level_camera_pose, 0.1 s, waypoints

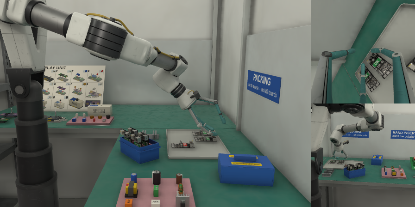R 244 308 1021, 72 70 -1, -70 72 1, 59, tips 0 -36 199, 31 18 200, -31 17 200. Camera 1162, 0 20 98, 100 0 0
R561577505572570499430572501059t500500500i500500500m500500500

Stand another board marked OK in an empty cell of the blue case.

R561578505571570500430571500059
